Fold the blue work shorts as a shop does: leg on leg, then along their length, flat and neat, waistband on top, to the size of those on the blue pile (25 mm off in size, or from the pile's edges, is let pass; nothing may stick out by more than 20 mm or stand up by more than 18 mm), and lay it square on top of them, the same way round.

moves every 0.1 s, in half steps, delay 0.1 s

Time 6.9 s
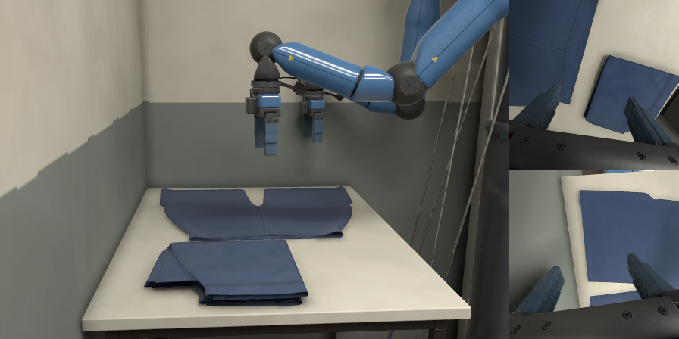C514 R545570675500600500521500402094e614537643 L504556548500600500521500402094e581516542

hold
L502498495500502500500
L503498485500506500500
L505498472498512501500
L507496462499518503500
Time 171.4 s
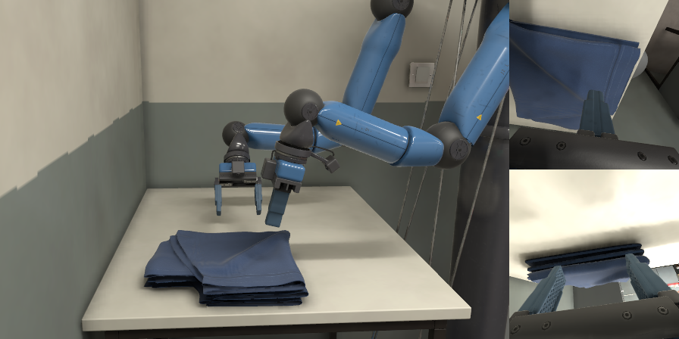C514 R488598558506573432600500508089e563553613 L507582491476597498508500400000e596546512

R502504508496500499500 L507500504500500498500
hold
R500500502498500500500
hold
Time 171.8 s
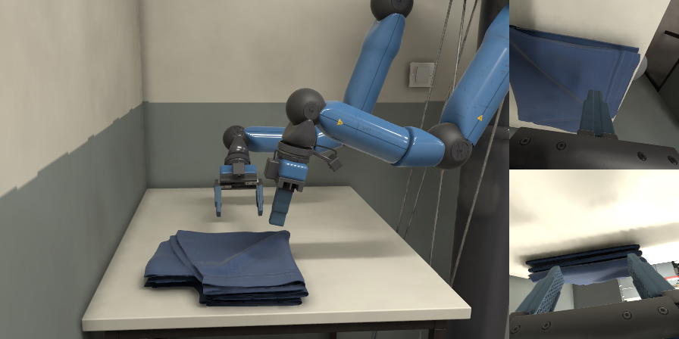C514 R488599560506570429600499508094e563553614 L509582492478597498508500400000e597546512

hold
L501502496
L504504491500500498500
L505508488
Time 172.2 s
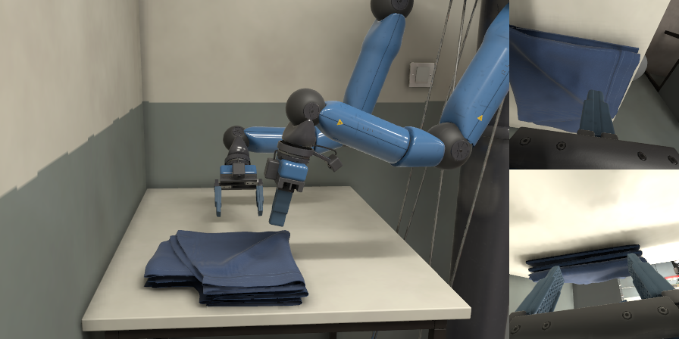C514 R488599560506569428600500508094e564553615 L509583492478597498508500400000e597546512

L504512485501500498500
L505516480501500496500
L505520478501500494500
L507522478
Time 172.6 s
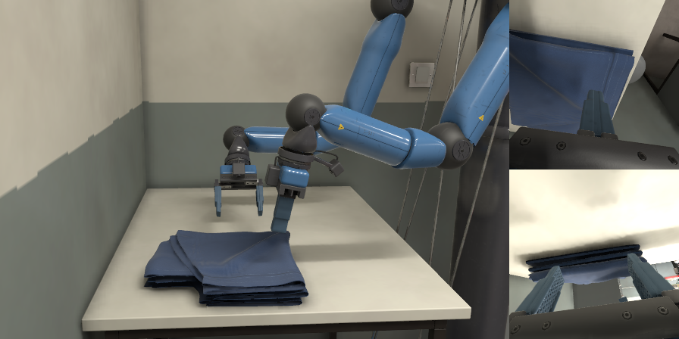C514 R488599560506569428600500508094e564553615 L510585489480598499508500400000e596546511

L507524478501500496500
L507526480501500494500
L506528482499500494500
L505528486499500494500
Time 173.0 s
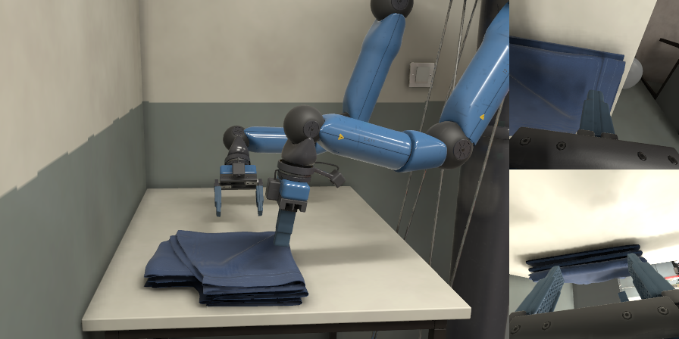C514 R488599560506569428600500508094e564553615 L511591484484599499508500400000e595545509

L503528489501500494500
L504528491501500496500
L502530493
L503530495500500498500
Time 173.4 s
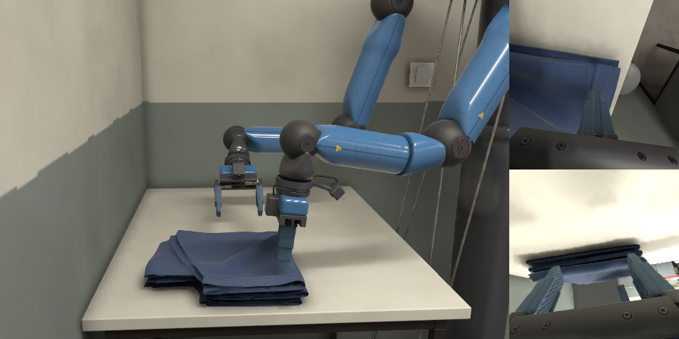C514 R488599560506569428600500508094e564553615 L512598481489599499508500400000e594544507

L503528495499500496500
L501524496
L501520498501500498500
L500516500
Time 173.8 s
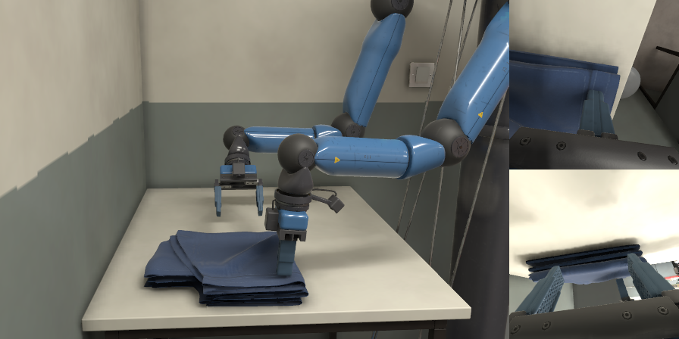C514 R488599560506569428600500508094e564553615 L512604480491600499508500400000e593543507

L500510500
L500506500
hold
L500502500
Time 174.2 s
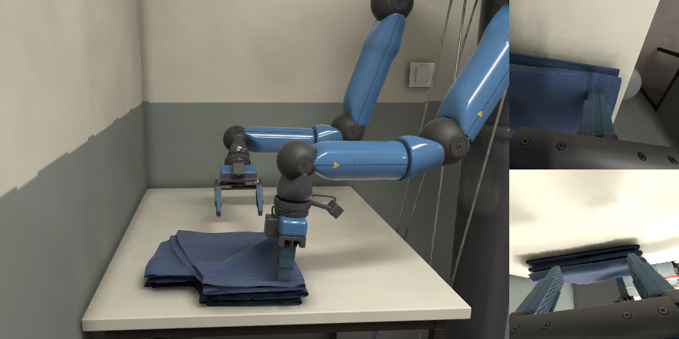C514 R488599560506569428600500508094e564553615 L512606480491600500508500400000e592543506

hold
hold
L502502500
L504502499
L506502501
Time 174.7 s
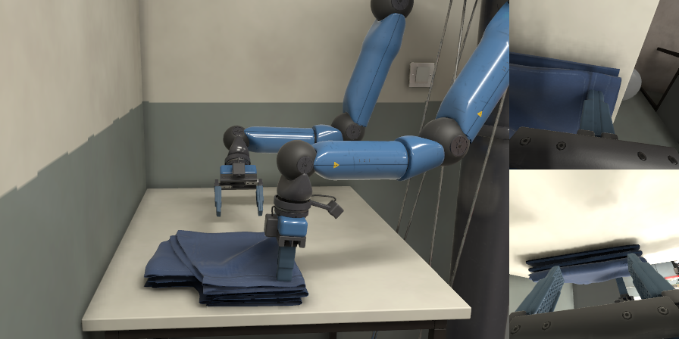C514 R488599560506569428600500508094e564553615 L512606480491600500508500400000e593543506

L508502500
L508504500
L510504500
L511502502
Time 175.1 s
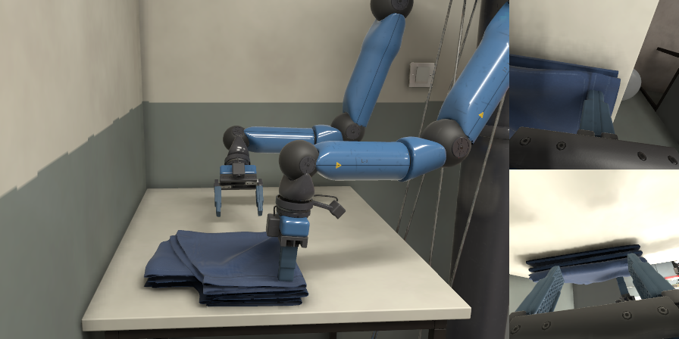C514 R488599560506569428600500508094e564553615 L513606480491600500508500400000e594544507

L511502502
L508504500
L506504501
hold
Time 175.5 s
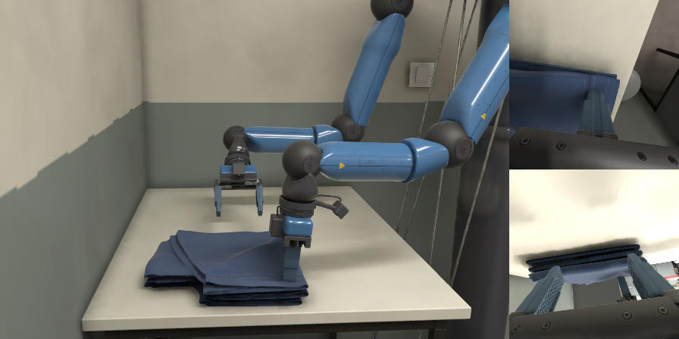C514 R488599560506569428600500508094e564553615 L515606480491600500508500400000e595545507

L504502501
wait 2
L502496501
L502488501
L500478500
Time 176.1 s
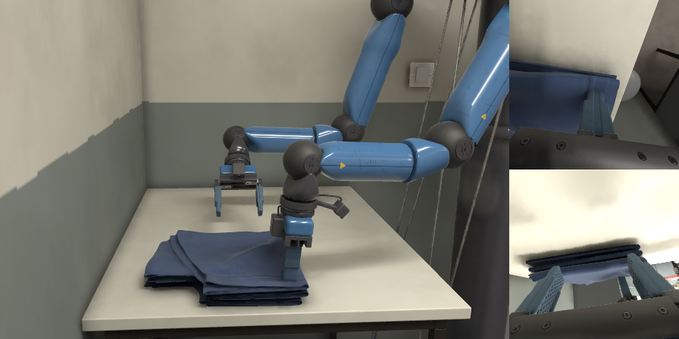C514 R488599560506569428600500508094e564553615 L515605480491600500508500400000e596545507

L500470500
L498466507
L497466515499500502500
L494468524
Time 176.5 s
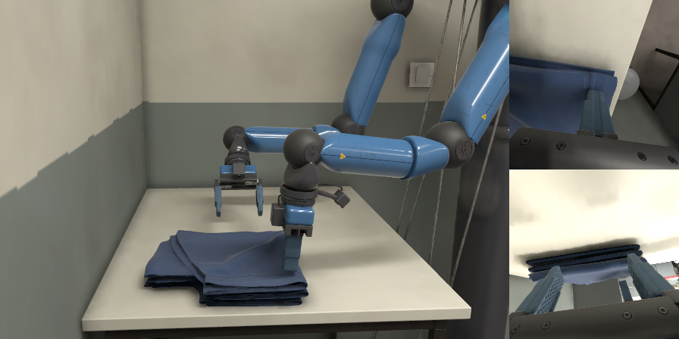C514 R488599560506569428600500508094e564553615 L515599481491600499508500400000e596545508

L492472535500500502500
L492476541501500504500
L492480543
L492484541500500502500
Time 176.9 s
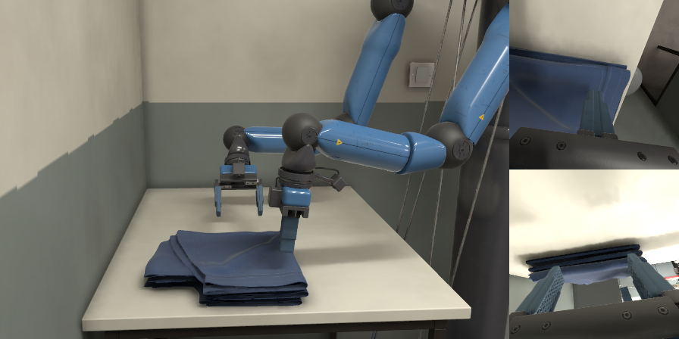C514 R488599560506569428600500508094e564553615 L513593487488599499508500400000e596546510

L491488539
L493492541
L493492541499500502500
L495494538
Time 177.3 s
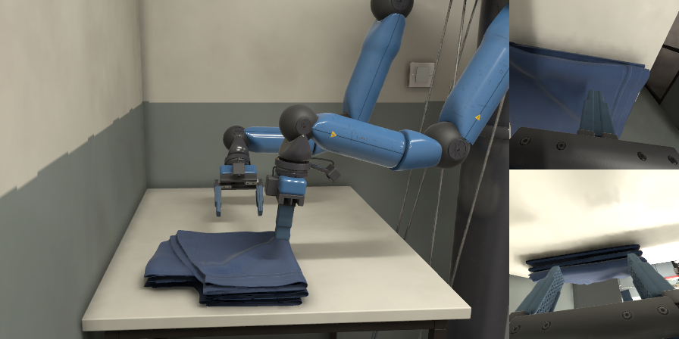C514 R488599560506569428600500508094e564553615 L511591497488599499508500400000e596546513

L496496534
L496496526
L498498517
L498500509
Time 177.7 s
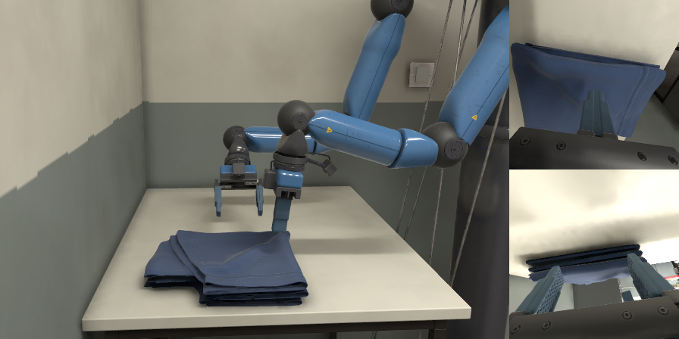C514 R488599560506569428600500508094e564553615 L510590504487599498508499400000e596546516

hold
hold
hold
L503498505500500500510
L503500512500500500509
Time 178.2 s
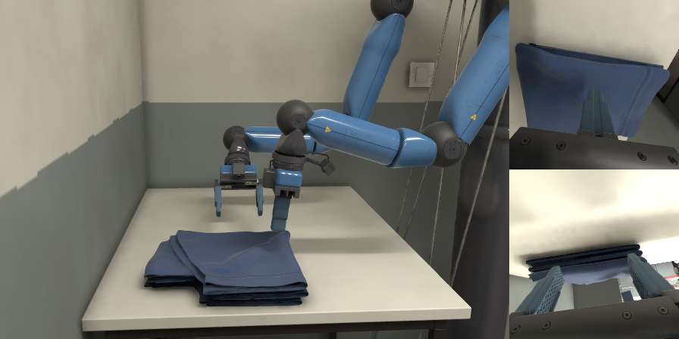C514 R488599560506569428600500508094e564553615 L510590505487599499508500400000e596546517

L504500516
L505500519500500500512
L504502526
L505504528501500498508
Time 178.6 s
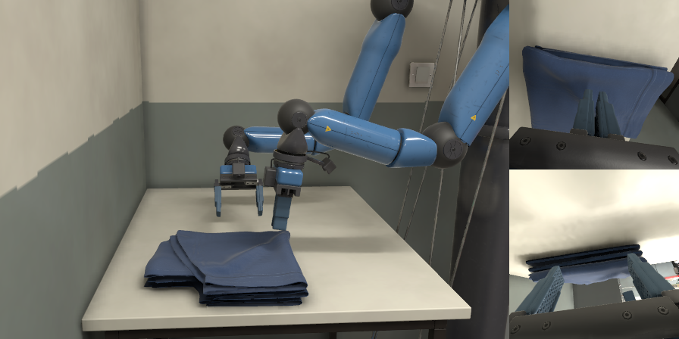C514 R488599560506569428600500508094e564553615 L511590509487599499508500400008e597547518

L505504530
L506504532500500498500
L505508530500500498500
L505508528501500498500
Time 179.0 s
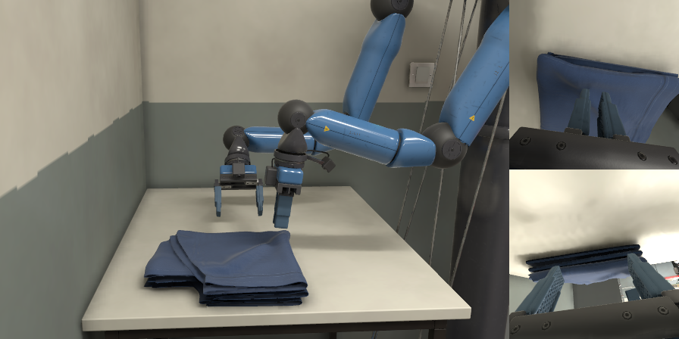C514 R488599560506569428600500508094e564553615 L512591516488599499508500400016e597547521

L504508526501500498500
L504512524500500498500
L505518521499500496500
L504524517501500496500
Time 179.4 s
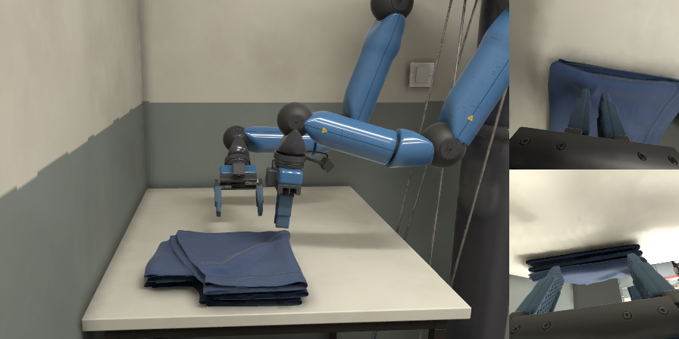C514 R488599560506569428600500508094e564553615 L513594521490600499508500400016e598547523

L503528514501500496500
L502530510501500496500
L503528505
L502526501
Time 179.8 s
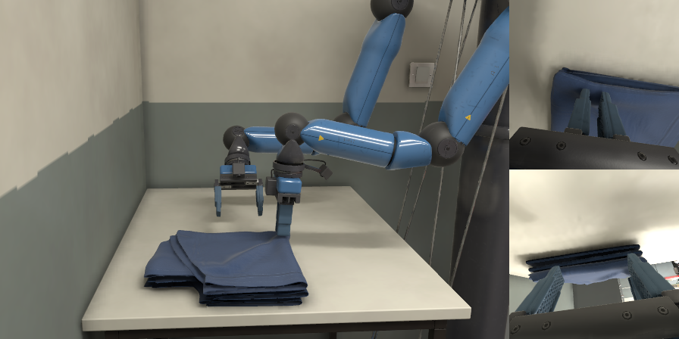C514 R488599560506569428600500508094e564553615 L514599524493600499508500400016e597547523

L502522501500500498500
L502518500
L500512500
L500510500
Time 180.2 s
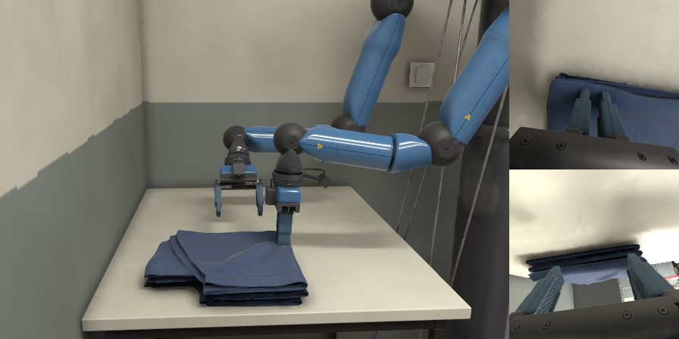C514 R488599560506569428600500508094e564553615 L514604524495600499508500400016e597547523

hold
L502502500
hold
hold
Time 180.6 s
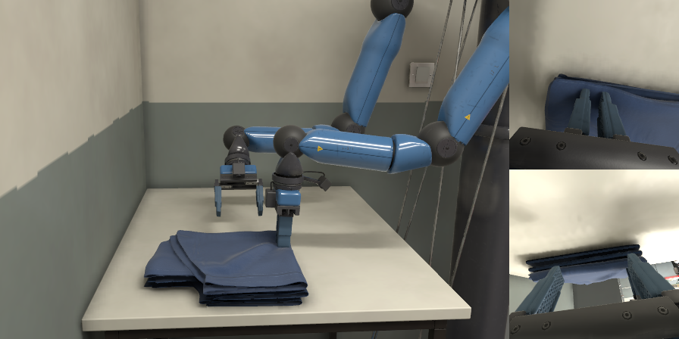C514 R488599560506569428600500508094e564553615 L514606524494600499508500400016e597547523

hold
L500496500
L500488500
L500480498
L499474496500500502494
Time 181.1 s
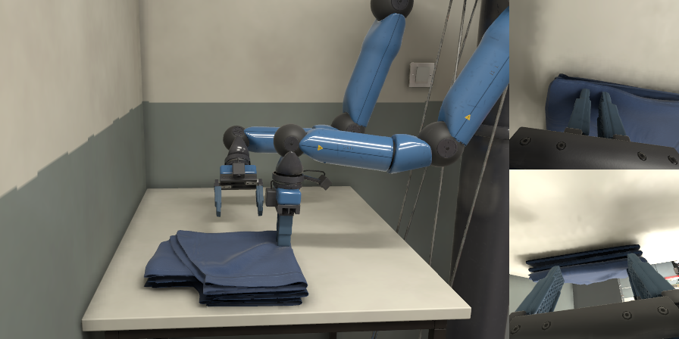C514 R488599560506569428600500508094e564553615 L514604524495600499508500400016e597547523

L496474493
L495474489500500502492
L493476479499500504500
L491480471499500504494
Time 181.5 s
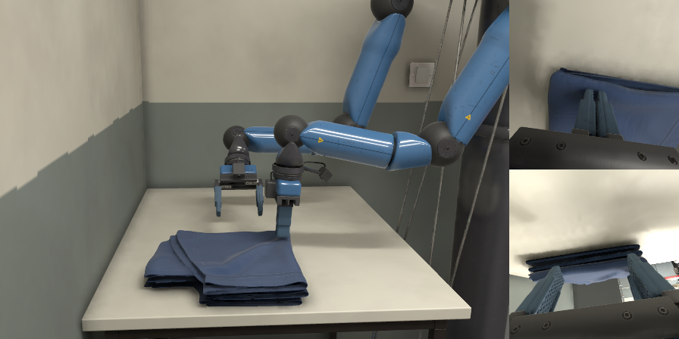C514 R488599560506569428600500508094e564553615 L513598522493600500508500400006e597547522

L491484465
L491486461500500502500
L491492463
L490498466499500502500
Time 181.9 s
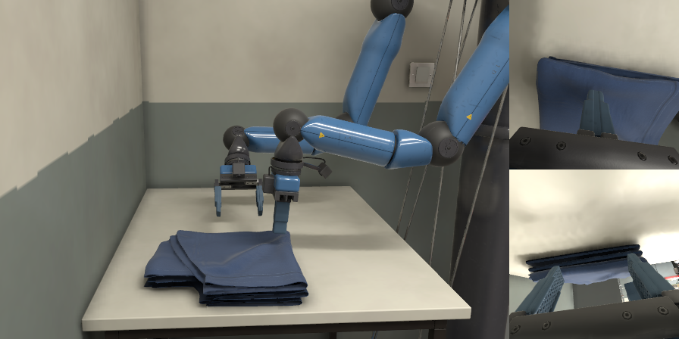C514 R488599560506569428600500508094e564553615 L511595515491600499508500400000e596546520

L490502467
L492504467
L492506469
L496508474
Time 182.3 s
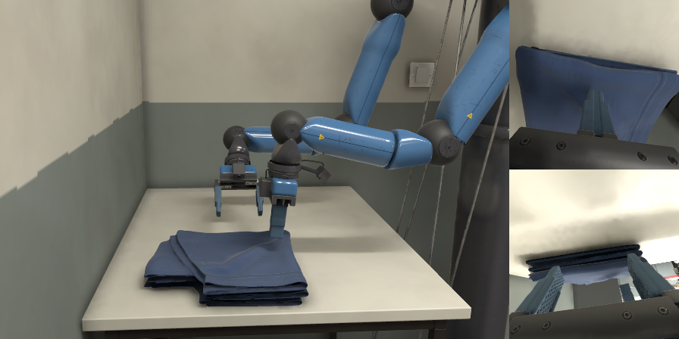C514 R488599560506569428600500508094e564553615 L509596507490599499508500400000e593545517

L498508482
L497506486
hold
hold
